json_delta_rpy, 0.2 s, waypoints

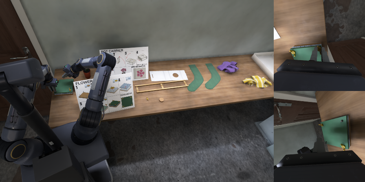R 581 -138 149, 35 66 -66, -34 -57 -75, 0. L 531 -30 87, 0 0 -100, 50 87 0, 12. Base. Camera -431 -160 1172, 50 -34 -79, -46 -88 9

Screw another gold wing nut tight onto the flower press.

{"right": {"position": {"x": 0.3, "y": 0.9, "z": -4.0}, "rotation": {"roll": -0.1, "pitch": -0.9, "yaw": 1.6}}, "left": {"position": {"x": -1.1, "y": -3.9, "z": -4.8}, "rotation": {"roll": 0.1, "pitch": 0.1, "yaw": 4.5}, "grip": 0.00}, "base": {"forward": 0.0, "left": -0.2, "turn_left": 0.0}}
